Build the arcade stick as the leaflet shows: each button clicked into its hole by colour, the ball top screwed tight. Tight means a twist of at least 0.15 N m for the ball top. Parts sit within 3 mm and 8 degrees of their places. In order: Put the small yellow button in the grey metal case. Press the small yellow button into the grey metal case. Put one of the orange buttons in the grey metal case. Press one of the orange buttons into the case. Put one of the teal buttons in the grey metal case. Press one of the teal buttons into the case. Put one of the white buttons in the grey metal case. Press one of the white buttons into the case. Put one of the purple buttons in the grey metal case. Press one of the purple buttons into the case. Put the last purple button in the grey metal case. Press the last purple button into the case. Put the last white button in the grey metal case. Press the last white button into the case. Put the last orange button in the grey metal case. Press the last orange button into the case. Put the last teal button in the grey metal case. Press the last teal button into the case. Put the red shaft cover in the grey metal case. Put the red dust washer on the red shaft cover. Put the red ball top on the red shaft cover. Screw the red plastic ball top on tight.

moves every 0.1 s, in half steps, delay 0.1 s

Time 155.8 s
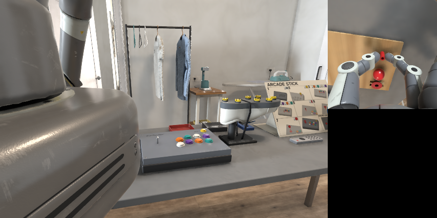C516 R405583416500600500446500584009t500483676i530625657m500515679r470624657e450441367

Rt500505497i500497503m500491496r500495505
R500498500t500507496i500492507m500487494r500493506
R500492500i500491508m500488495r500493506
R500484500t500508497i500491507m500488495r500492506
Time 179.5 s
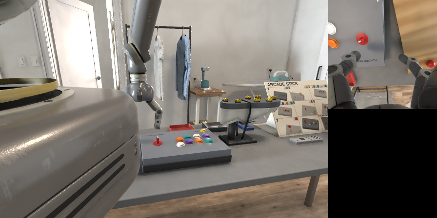C516 R475559407500600500400500491088t500437676i530624657m500548678r470625657e502419344

R460508511t500510500m500488500
R461508511t500510500m500495500
R461508511t500510500m500495500
R461510511t500511500
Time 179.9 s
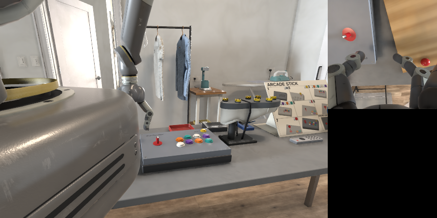C516 R466561410500600500400500491065t500447676i530624657m500535678r470625657e497421349

R461512511t500512500
R461512511t500512499
R461510511t500502499i500499501m500496499r500498502
R461510511t500503500i500501500m500500499r500499500
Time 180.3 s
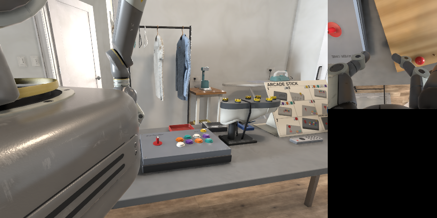C516 R457564412500600500400500491050t500460676i530624657m500532678r470625657e492424353

R463512510t500502500i500500501m500498500r500499501
R461508511t500506499i500495504m500495499r500496503
R461502511t500501499i500499500m500500501r500501499
R461500511t500502500i500502498m500503501e485512513
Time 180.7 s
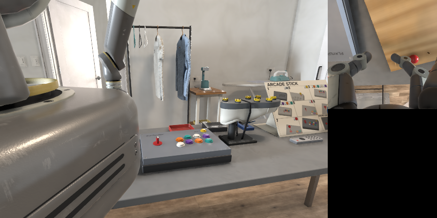C516 R449566415500600500400500491043t500463676i530623659m500530678r470623658e487427357

R460500511m500504501
R462500513
R460502511
R460504511
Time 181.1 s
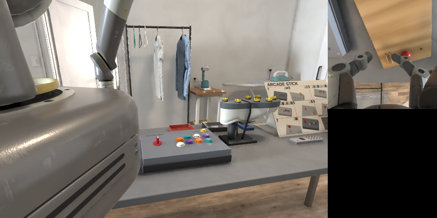C516 R440566417500600500400500491044t500465676i530625657m500532678r470624657e483429359

R460504511
R461504511
R463506510
R465508510
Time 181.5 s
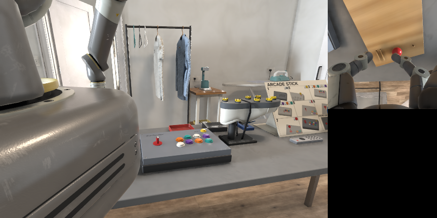C516 R431567420500600500400500491044t500465676i530625657m500532678r470624657e477432362

R467508509
R469508509
R473512508
R477516506
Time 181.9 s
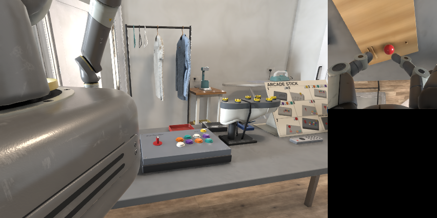C516 R424569422500600500400500491044t500465676i530625657m500532678r470624657e472436365

R481516505
R485518504
R490518503
R496512501
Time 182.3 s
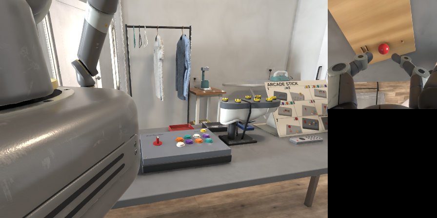C516 R419573423500600500400500491044t500465676i530625657m500532678r470624657e468439367

hold
hold
R499522498
R499544498
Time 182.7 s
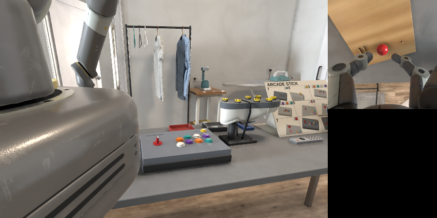C516 R419574423500600500400500491044t500465676i530625657m500532678r470624657e468440367

R499546498
R500532500
R499518498
R500508500
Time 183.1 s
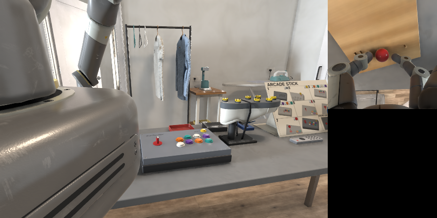C516 R418583423500600500400500491044t500465676i530625657m500532678r470624657e466446370

R500504500
hold
hold
Rt500504500m500495500
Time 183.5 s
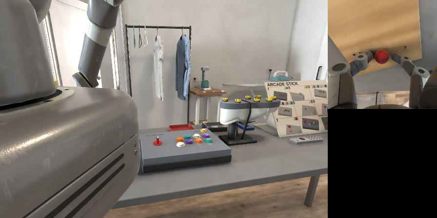C516 R418584423500600500400500491044t500465676i530625657m500532678r470624657e466447370

Rt500510500m500494500
Rt500505500
Rt500505500m500494500
Rm500496499
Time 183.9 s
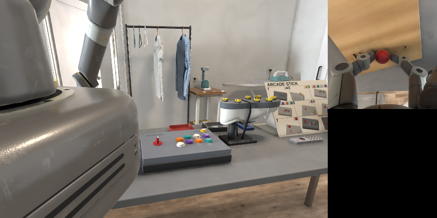C516 R418584423500600500400500491033t500471676i530625657m500527678r470624657e466447370

Rt500507498i500495504m500488496r500496504
Rt500513496i500493506m500481493r500493506
Rt500515495i500493506m500479492r500493506
R500498500t500515495i500492506m500479492r500492506
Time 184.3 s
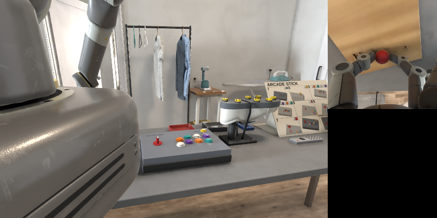C516 R418584423500600500400500491029t500472676i530620661m500525678r470620661e466447370

R500492500i500492506m500478492r500492506
R500484500i500492505r500492506
R500478500i500492505r500492505
R500472500i500492505r500492505
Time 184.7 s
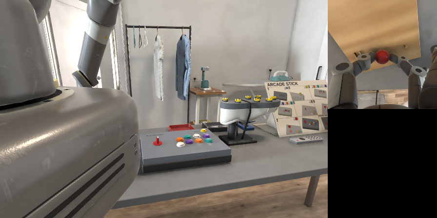C516 R418582423500600500400500491028t500473675i530610667m500525678r470611668e466446369

R500464500i500492505r500492505
R499460498i500492505r500492505e512478490
R502474499i500491504
R502492499
